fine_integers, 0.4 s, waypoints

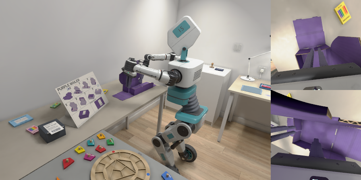R 492 7 89, 2 41 -91, -3 -91 -42, 0. L 519 165 75, 14 -1 -99, 99 -8 14, 19. Base. Camera -493 1387 734, 55 -73 -40, -79 -62 4
49188,705,8910,-27131,412,-220,0,51853,16507,7471,22313,20567,1378,1905,0,0,0

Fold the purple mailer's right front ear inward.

41926,-6243,9910,-27195,404,-115,0,51726,16622,6886,22404,20623,1272,1958,-3,-3,1
